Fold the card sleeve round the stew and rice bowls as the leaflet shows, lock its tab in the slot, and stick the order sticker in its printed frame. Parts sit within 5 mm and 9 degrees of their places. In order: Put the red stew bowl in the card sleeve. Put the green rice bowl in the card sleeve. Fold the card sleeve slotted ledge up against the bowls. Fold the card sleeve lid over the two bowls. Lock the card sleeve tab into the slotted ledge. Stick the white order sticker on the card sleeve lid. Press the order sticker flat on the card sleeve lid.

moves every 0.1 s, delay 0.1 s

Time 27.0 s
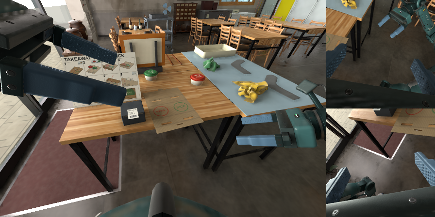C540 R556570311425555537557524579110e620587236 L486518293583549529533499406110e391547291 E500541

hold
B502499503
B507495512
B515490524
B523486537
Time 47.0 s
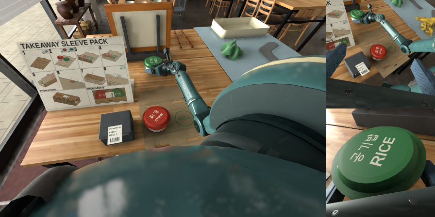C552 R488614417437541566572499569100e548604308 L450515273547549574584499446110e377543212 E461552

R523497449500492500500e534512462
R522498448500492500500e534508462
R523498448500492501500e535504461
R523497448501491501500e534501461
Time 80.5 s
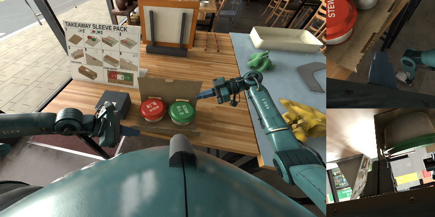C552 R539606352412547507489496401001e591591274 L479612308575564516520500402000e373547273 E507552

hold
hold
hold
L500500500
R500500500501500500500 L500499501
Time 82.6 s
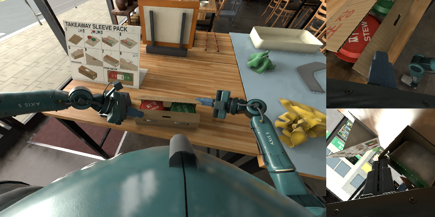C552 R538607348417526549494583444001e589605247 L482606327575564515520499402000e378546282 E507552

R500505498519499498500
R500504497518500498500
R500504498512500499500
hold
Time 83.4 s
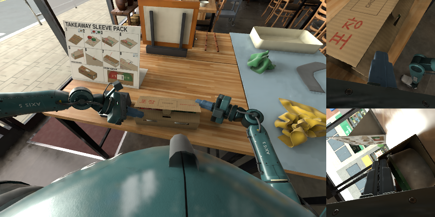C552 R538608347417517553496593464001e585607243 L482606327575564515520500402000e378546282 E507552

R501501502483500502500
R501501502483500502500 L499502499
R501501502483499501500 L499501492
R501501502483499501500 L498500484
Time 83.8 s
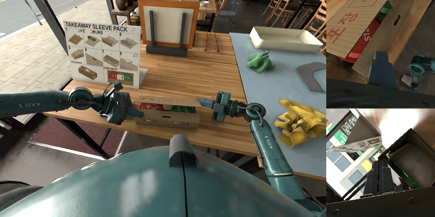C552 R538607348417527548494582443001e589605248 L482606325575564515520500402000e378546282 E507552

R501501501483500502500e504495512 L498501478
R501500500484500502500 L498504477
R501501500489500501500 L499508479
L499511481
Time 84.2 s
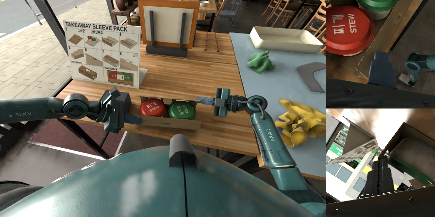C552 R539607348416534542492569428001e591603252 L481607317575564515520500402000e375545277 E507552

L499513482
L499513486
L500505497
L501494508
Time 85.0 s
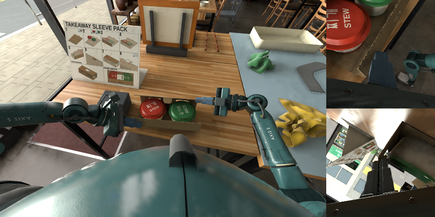C552 R539607348416534542492569428001e591602252 L481607318575564515520499402000e376546278 E507552

L502496518
R501502500501499500500 L502498518
R501503499506499499500 L501500515
R500503498512500499500 L501502513
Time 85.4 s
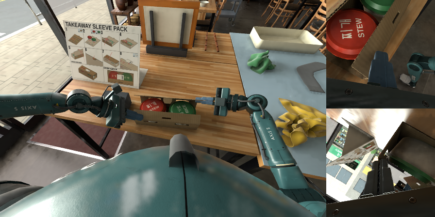C552 R539607348416533543493571430001e591603251 L482606325575564515520499402000e377545282 E507552

R500504498515500499500 L500504508
R500504498516500498500 L500506505
R500504498516499498500
R500504497516500498500
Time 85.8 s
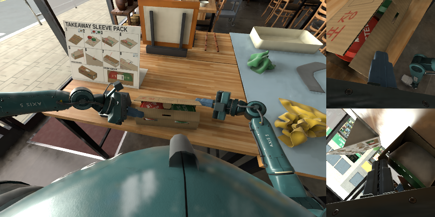C552 R538607348417525549494585448001e588605246 L482607327575564515520500402000e378546283 E507552

R500504497516500498500
R501504498515500498500
R501504499509500499500
hold
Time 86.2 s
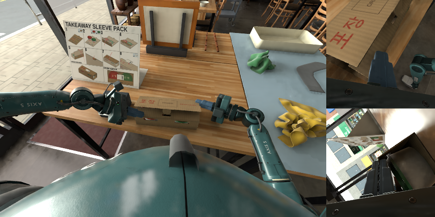C552 R538608347417516553496594466001e585607242 L482607327575564515520500402000e378546283 E507552

hold
hold
R501503502502500499500
R501503504505500499500
R501504504506500499500
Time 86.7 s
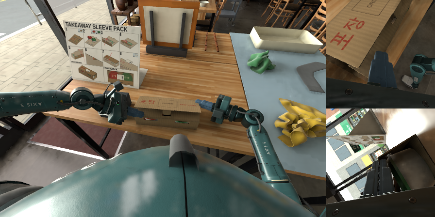C552 R538608347417514554497595470001e584608243 L482607327575564515520500402000e378546283 E507552

R501504502506500499500
R501504500506500499500
R501503499505500499500
R501503499505500499500
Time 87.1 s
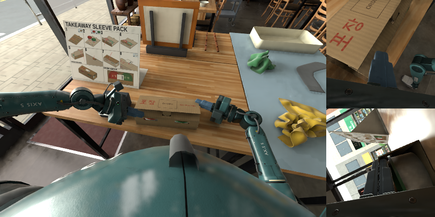C552 R538608347417510555498598478001e582608242 L482607327575564515520500402000e378546283 E507552

R501503499505500499500
hold
hold
R501503500500500500500
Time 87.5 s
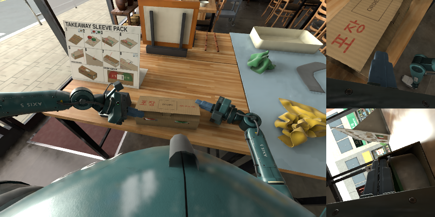C552 R538608347417508555498599483001e582609241 L482607327575564515520500402000e378546283 E507552

hold
hold
R501503500504500499500
R501504500508500499500 L499504500
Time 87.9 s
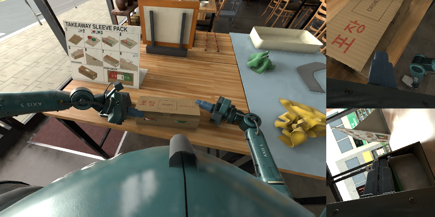C552 R538609347417507556499599485001e581609241 L482607327575564515520500402000e378546283 E507552

R501505500510500499500
R501505500511500499500e488503500
R501505499511500498500e488503500
R501505499510500499500
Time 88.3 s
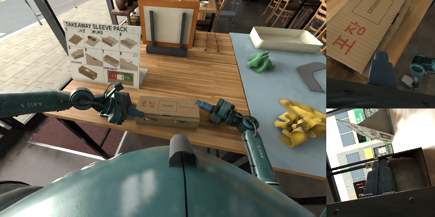C552 R538609347417499556500600501001e577610241 L482607327575564515520500402000e378546283 E507552

R501505499506500499500 L500502500500500501500
hold
hold
R501505500502500499500
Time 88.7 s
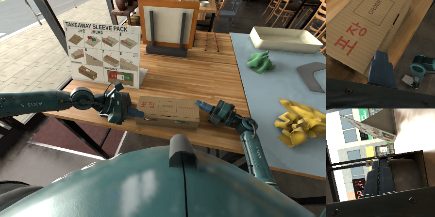C552 R538609347417497556499600505001e576610241 L482607328575564515520500402000e378546283 E507552

hold
hold
R500503500501500499500
R500501500500500500510
R500501500501500500508
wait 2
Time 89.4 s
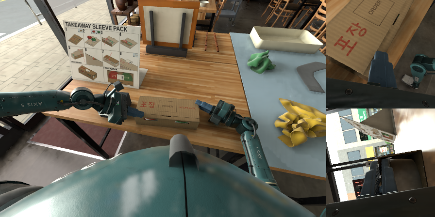C552 R538609347417497556500600504008e576610241 L482607327575564515520500402000e378546283 E507552

hold
hold
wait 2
R499500501
hold
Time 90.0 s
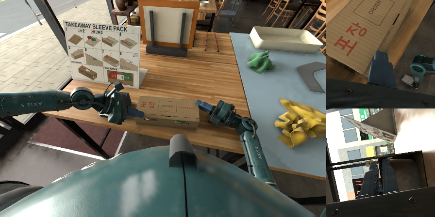C552 R538609347417497556499600505008e575610241 L482607327575564515520500402000e378546283 E507552

hold
hold
R506500495
R512500491
R516501490
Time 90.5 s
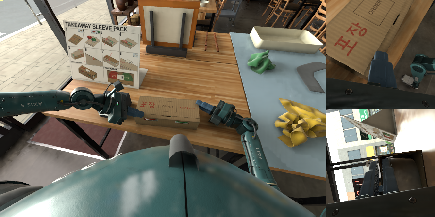C552 R540609345417497556500600505008e577610239 L482607327575564515520500402000e378546283 E507552

R514501490501500499492 L500501498
R510499491504498494500 L500495498
R505495492507496489500 L500488499499500500540
R500493494510495486500 L497482501498499500500
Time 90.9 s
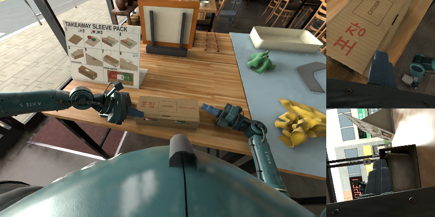C552 R545608341416501554507599510000e581609237 L482605327575565515520500402000e378545283 E507552

R498494495510494485500 L492481501495497499500
R497494496511494485500 L484481501490494498500
R497494496511495485500 L478482502486492498500
R497494496510495485500 L474484503483492498500
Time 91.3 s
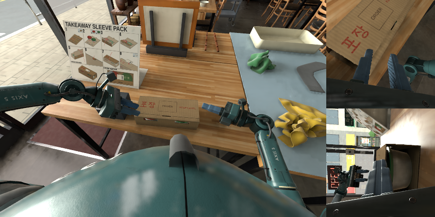C552 R544606339413512548527592527000e586607238 L476597328575565512527487405036e375542277 E507552

R497494496510495485500 L474486503483492498500
R497495496510495485500e509496504 L474488504483492497500
R498494496510494485500e508496504 L475490503484491497500
R498494496510494485500 L475491503484491498500
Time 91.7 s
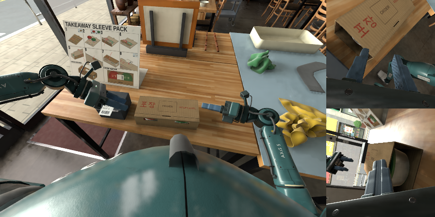C552 R543603338413524544543580542000e590606240 L465592329576565505537463415040e372540271 E507552

R498494496511495485500 L474493503484491498500
R498495496511495485500 L474494503483492498500
R498494497510495485500 L474495503483492498500
R498494497510494485500 L475496504484492498500
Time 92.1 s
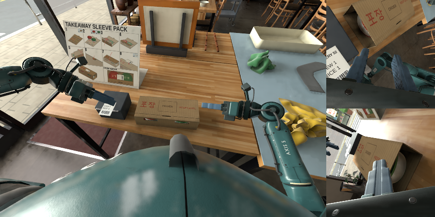C552 R542601336417536542555561556000e595603241 L454589331577563499546444431040e371539268 E507552

R499494497510494485500 L474498503484491497500
R499494497510495486500 L474500503483491497500
R499494497510495486500 L474501503483491498500
R499494497510495485500 L475502503484492498500
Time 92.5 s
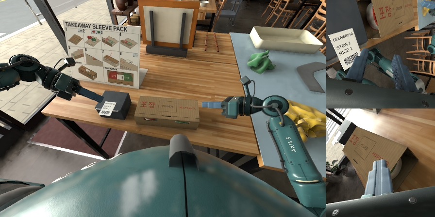C552 R541598335423547542561540568000e599600243 L443589332580560495551428453040e370538266 E507552

R499493497511495485500 L474503503484492498500
R499493497510495485500 L474506503483492498500
R499494497510494485500 L475508503483492498500
R499494498510494485500 L476510504484492498500
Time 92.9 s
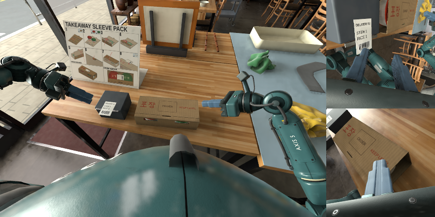C552 R541596334431557544562515577000e603597246 L432591333582556490553418478040e371539267 E507552

R499494498509495487500 L478509504486492498500
R500496499506497492500 L486506502492495499500
R500498499
hold
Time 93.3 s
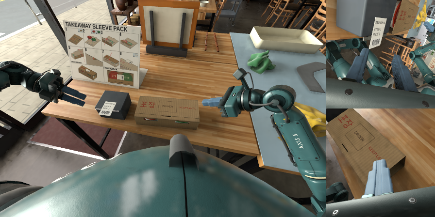C552 R541594333436561547559500581000e605595248 L426593334584553489553415493040e371540268 E507552

R500500500500500500500
L500501500500500499500
L500505497499500494500
L500509494498500488500
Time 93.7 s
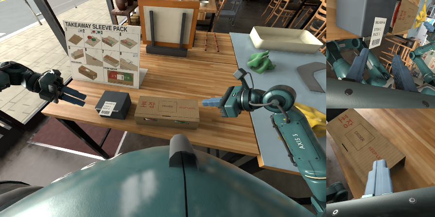C552 R541594333436561547559500581000e605595248 L426594334586550489550414493040e371541269 E507552

L499511492498501484500
L500511492498501484500
L505513493498500486500e505509512
Re497503500 L511515495499500489500
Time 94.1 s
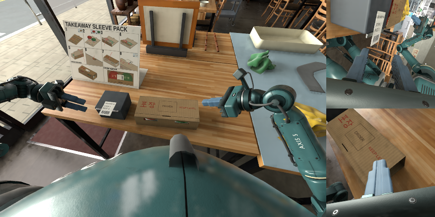C552 R541594333436561547559500581000e605595248 L427599331595530487530405497040e373544272 E507552

L515514498
L518513499
L518507500500500500500
L518504499
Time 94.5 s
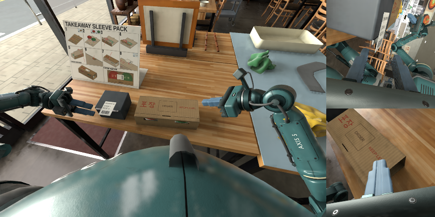C552 R541594333436561546559500581000e604596248 L434603330596525486524403497040e374547275 E507552

L516501499
L515500499
L509500500
L504500500
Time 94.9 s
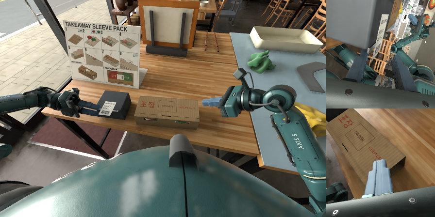C552 R541594333436561546559500581000e604596248 L440604330596525486525403497040e374547275 E507552

hold
L500500500500500500460
hold
hold
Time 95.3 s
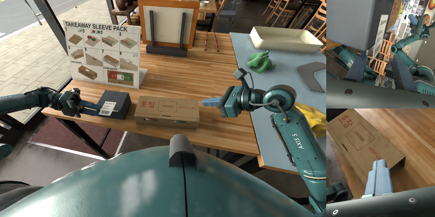C552 R541594333436561547559500581000e604596248 L440604330596525486525403497031e374547275 E507552

hold
hold
hold
hold
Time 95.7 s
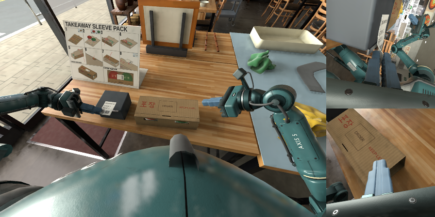C552 R541594333436561547559500581000e604596248 L440604330596525486525403497000e375547275 E507552

hold
hold
hold
L500492500
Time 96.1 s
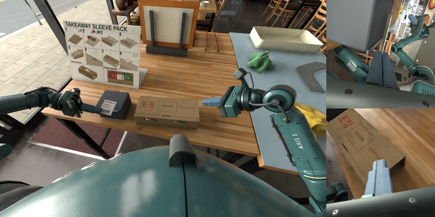C552 R541594333436561547559500581000e604596248 L440604330596525486525403497000e374547275 E507552

L501485501500499499500
L505481504500497497500
L510481509500494494500
L515481514501490491500
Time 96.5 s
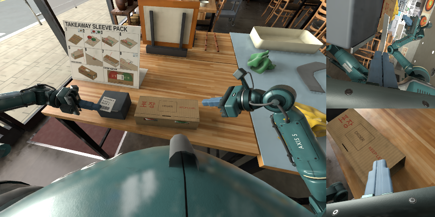C552 R541594333436561547559500581000e604596248 L442597331597521491521402498000e373546273 E507552

L518483517502486489500
L520484519502485487500
L520484519501485487500
L520485516500485488500
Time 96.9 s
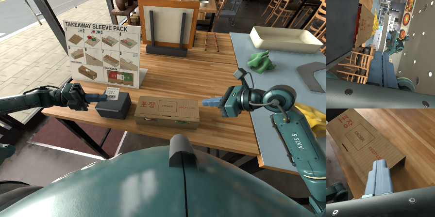C552 R541594333436561546559500581000e604596248 L450590339599503511504400498000e373547272 E507552

L521487513500485488500
L522488508500484488500
L523490503499484489500
L524492498498484490500
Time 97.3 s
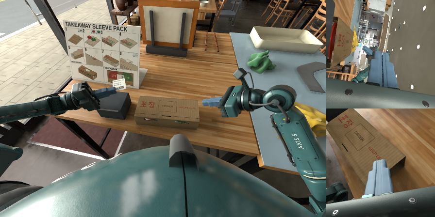C552 R541594333436561546559500581000e604596248 L459584342594487532487401498000e373549271 E507552

L524494494498484490500
L525496490497484490500
L526498486496484490500e504514501
L527500482495484490500e506519502
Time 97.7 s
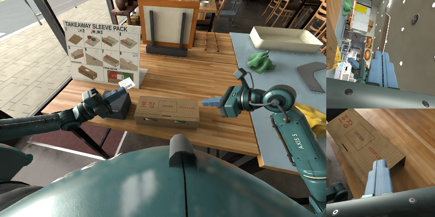C552 R541594333436561546559500581000e604596248 L470582338581476553473404498000e374554270 E507552

L527501480494484491500
L527502479494484492500
L527504479494484492500
L528505481494484492500
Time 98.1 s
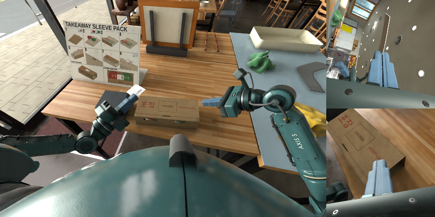C552 R541594333436561546559500581000e604596248 L481583330563472573460408499000e379567271 E507552

L528506485493484493500
L529507490492484494500
L529508494491484495500
L531509502490484496500
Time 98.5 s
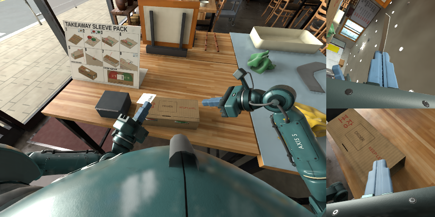C552 R541594333436562546559500581000e604596248 L493585325541477588452412500000e395588271 E507552

L531511509490484497500
L531513518489485498500e560533506
L531514524488485499500e560525509
L528514525489487499500
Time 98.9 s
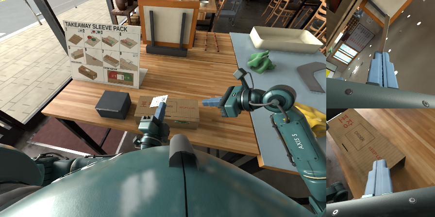C552 R541594333436562547559500581000e604596248 L506590332520491598449414502000e419603273 E507552

L523516520491490499500
L513517512494494500500
L506518506497497500500
L502519502
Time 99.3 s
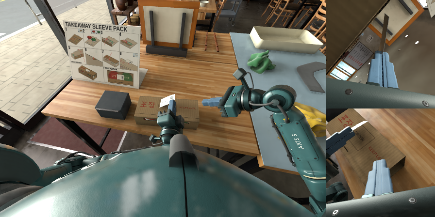C552 R541594333436562547559500581000e604596248 L512596337510500600448415505000e431606274 E507552

L500518500
L499511499
L499504500
hold
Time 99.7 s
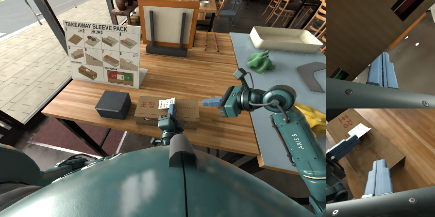C552 R541594333436561546559500581000e604596248 L513602337510500600448415505000e432606272 E507552

hold
hold
hold
hold
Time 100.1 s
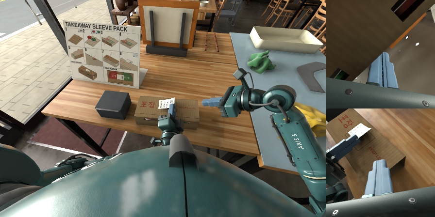C552 R541594333436561546559500581000e604596248 L512602338510500600448415505000e432606272 E507552

hold
R488501503499494498500 L500499499
R477502506499488495500 L500499497500501500500
R470503508498485494500 L500500496
R469503508498484494500 L500501496499502500500
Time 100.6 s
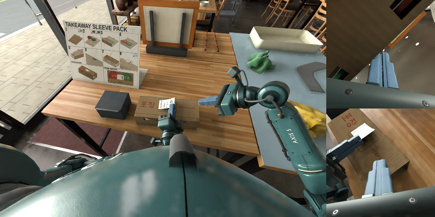C552 R535594335435565539550498587000e601594257 L512602337510500599448415505000e431606272 E507552

R468502508498483493500 L501500497
R469502508498483493500
R470502508498484493500
R470503508498484494500
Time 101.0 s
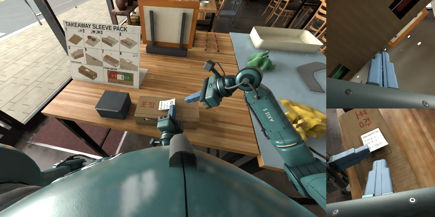C552 R521595338434572521527498596000e593590273 L513602336512501599448415507000e430606272 E507552

R470503508498483494500e472488532
R470503508498483494500e470487531
R470505508499485494500
R471510507499487495500
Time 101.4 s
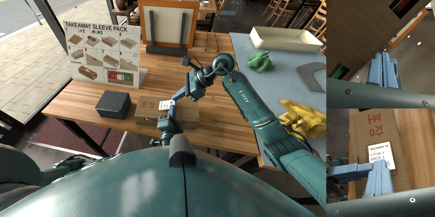C552 R509597342438578503503499600000e582585286 L513602336512501599448415507000e430606272 E507552

R475516505499492496500
R481520503500496498500
R488519502
R494516501
